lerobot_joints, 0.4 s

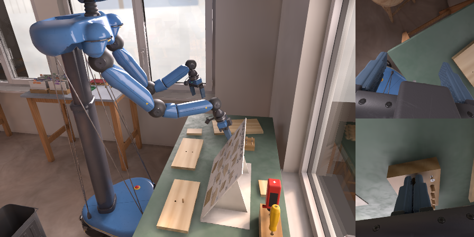R joints -8 34 59 -10 -72 27, 709 -168 849, 37 -12 -92, 31 95 1, 6. L joints 5 23 98 0 -109 28, 592 261 952, 21 2 -98, 54 -84 10, 94. Torso joints 695. Base. Camera 363 -1434 1648, 4 89 -46, 100 -7 -6
{"right_j1.pos": -7.7, "right_j2.pos": 33.7, "right_j3.pos": 58.9, "right_j4.pos": -10.0, "right_j5.pos": -71.9, "right_j6.pos": 27.4, "right_grip.pos": 7, "left_j1.pos": 5.0, "left_j2.pos": 23.0, "left_j3.pos": 97.9, "left_j4.pos": 0.0, "left_j5.pos": -109.0, "left_j6.pos": 28.2, "left_grip.pos": 100, "t1.pos": 694.7, "forward.pos": 0.0, "left.pos": 0.0, "turn_left.pos": 0.0}

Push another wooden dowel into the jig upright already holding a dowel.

{"right_j1.pos": -7.1, "right_j2.pos": 32.0, "right_j3.pos": 66.7, "right_j4.pos": -10.2, "right_j5.pos": -78.2, "right_j6.pos": 27.7, "right_grip.pos": 0, "left_j1.pos": 5.0, "left_j2.pos": 23.0, "left_j3.pos": 98.0, "left_j4.pos": 0.0, "left_j5.pos": -109.1, "left_j6.pos": 28.2, "left_grip.pos": 100, "t1.pos": 694.6, "forward.pos": 0.0, "left.pos": 0.0, "turn_left.pos": 0.0}
